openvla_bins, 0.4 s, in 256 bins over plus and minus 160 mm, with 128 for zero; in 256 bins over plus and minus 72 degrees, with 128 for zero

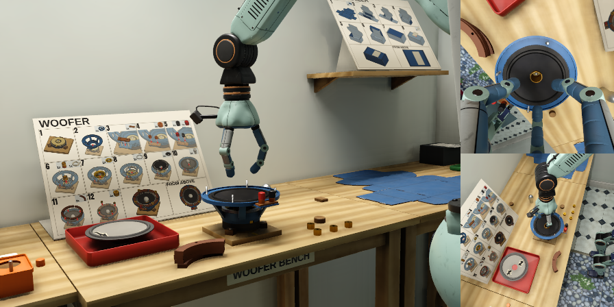R 19 31 1034, 3 99 14, 47 -14 87, 53, tips 0 -38 147, 29 17 147, -28 16 146. Base. Camera 321, -3 -99 -14

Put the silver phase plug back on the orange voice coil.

128 128 128 128 128 128 73 128 132 127 125 126 127 131 126 127 128 128 128
